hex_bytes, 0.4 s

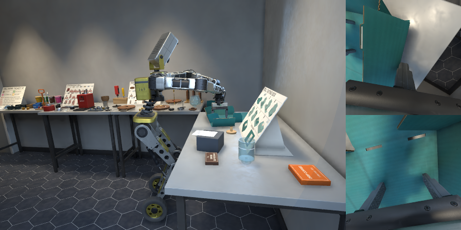R 332 403 1499, 0 100 0, -100 0 5, 87. L 357 354 1715, -1 95 -31, 5 31 95, 0. Base. Camera 418, -1 23 97, 100 6 0

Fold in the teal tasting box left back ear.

8008008008008008003417C16EF59B6B57FA80AFFF800800800
